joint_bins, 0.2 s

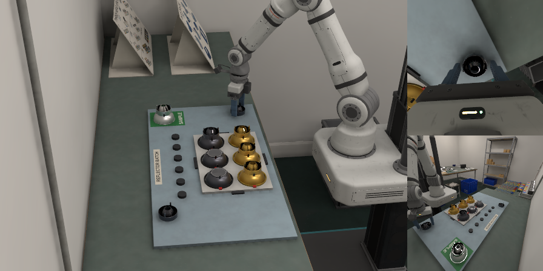R joints 40 26 118 0 36 -11, 407 -296 31, 0 1 -100, -49 -87 0, 70. Torso joints 420. Base. Camera 772 1612 1166, -10 -83 -54, -99 12 0

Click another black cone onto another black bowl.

128 128 128 128 128 128 121 128 128 128 128
